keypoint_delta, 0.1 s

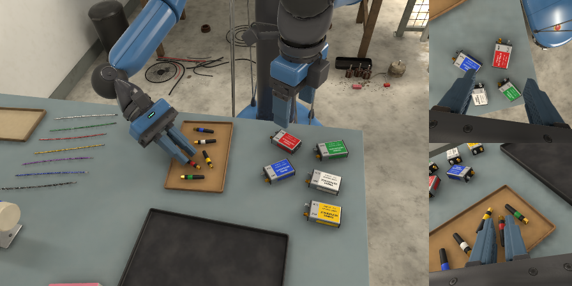R -124 510 392, 65 55 -52, -62 0 -78, 16. L 99 421 417, 0 100 0, 69 0 72, 70. Camera 542, -10 77 63, 99 12 0

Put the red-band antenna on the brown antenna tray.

R499497501501500499501500499 L500500500
